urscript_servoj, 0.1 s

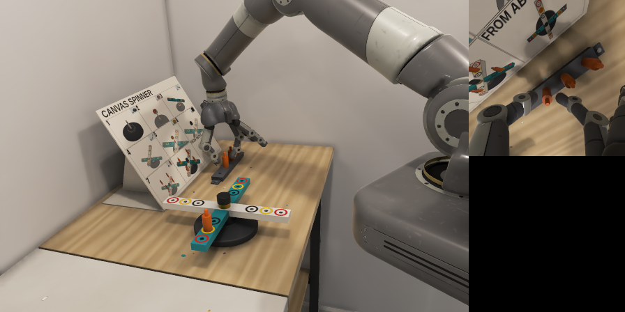R joints -2 55 -4 69 -18 67 79, 745 -21 53, -1 -5 -100, -15 -99 5, 32, tips 0 -29 176, 30 125 157, 0 27 178, -30 124 157. Torso joints 758. Base. Camera -157 606 508, 74 -55 -39, -61 -79 -6
servoj([-0.0323, 0.9588, -0.0742, 1.1997, -0.3064, 1.1684, 1.3836])
rq_move(201)
set_thumb([0.000, -0.029, 0.176])
set_index([0.030, 0.125, 0.157])
set_middle([0.000, 0.027, 0.178])
set_ring([-0.030, 0.124, 0.157])
set_torso([0.758])
set_base([0.000, 0.000, 0.0000])

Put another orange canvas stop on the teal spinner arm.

servoj([-0.0324, 0.9628, -0.0741, 1.2012, -0.3037, 1.1597, 1.3863])
set_base([0.000, 0.000, -0.0001])
